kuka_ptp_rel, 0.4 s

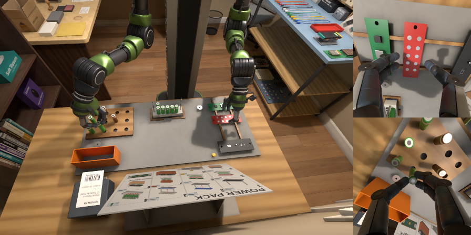R joints 27 8 97 -13 -67 -161, 517 -468 102, 0 0 -100, -70 71 0, 10, tips 0 -14 146, 12 12 147, -12 13 146. L joints -15 -1 103 -10 -63 -163, 507 122 63, -2 -1 -100, 100 0 -2, 52, tips 0 35 146, 12 -34 147, -12 -34 147. Torso joints 693. Base. Camera 900 -199 688, -54 9 -84, 12 99 3

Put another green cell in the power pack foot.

R: PTP_REL {A1 -2.55, A2 -0.29, A3 13.41, A4 -0.26, A5 -12.66, A6 -0.04}
R: GRIP(0.0)
R: SET_thumb({thumb_x 0.0, thumb_y 1.1, thumb_z -1.2})
L: PTP_REL {A1 0.01, A2 -0.02, A3 0.05, A4 0.01, A5 -0.02, A6 -0.01}
L: GRIP(51.8)
